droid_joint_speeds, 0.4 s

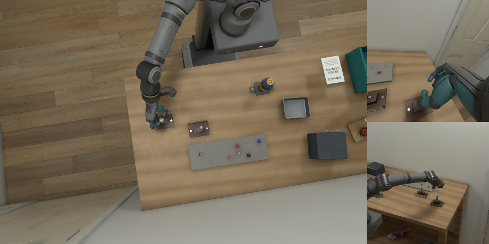R joints 90 46 55 76 -12 41 4, 464 -389 134, 26 38 -89, 73 -68 -7, 14, tips 14 21 90, 14 58 91, 5 37 62. Torso joints 524. Base. Camera 579 -324 1011, -11 2 -99, 16 99 0

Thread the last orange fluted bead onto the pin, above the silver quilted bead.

[-0.34, -0.17, -0.02, 0.06, -0.01, -0.08, 0.23, 0.85, 0.001, -0.004, 0.005, 0.000, 0.000, 0.003, 0.000, 0.000, 0.005, 0.000, 0.000, 0.000, 0.000]
